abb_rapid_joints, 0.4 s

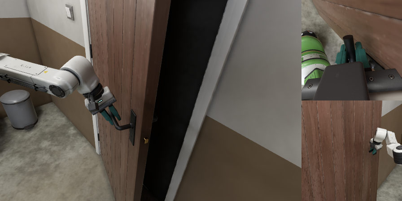R joints 21 82 99 130 115 61 47, 345 -493 1006, -31 -38 -87, -30 -83 47, 20. Torso joints 464. Camera -68 -193 1442, 53 -64 -56, -72 -69 11
MoveAbsJ [21.0,81.6,99.3,130.3,115.0,61.4,46.8], vmax, fine, tool0;
g_MoveTo 20.3;
Set_torso [463.7];

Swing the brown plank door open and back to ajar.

MoveAbsJ [32.4,80.8,96.8,118.0,116.6,62.6,39.4], vmax, fine, tool0;
g_MoveTo 0.0;
